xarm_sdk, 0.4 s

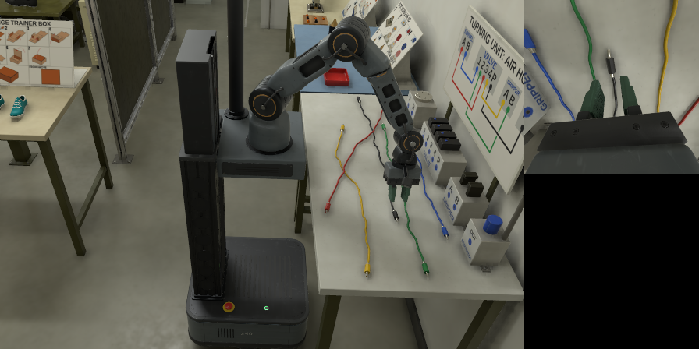R 461 -200 918, 0 -25 -97, -100 -3 0, 28. Base. Camera 38 -1249 1843, 0 77 -63, 100 2 3
arm.set_servo_cartesian([461.4, -199.6, 917.7, 179.8, -14.2, -88.3])
arm.set_gripper_position(256)
base.move(0.0, 0.0, 0.0)

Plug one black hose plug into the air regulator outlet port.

arm.set_servo_cartesian([461.3, -210.1, 892.4, 179.8, -14.2, -88.8])
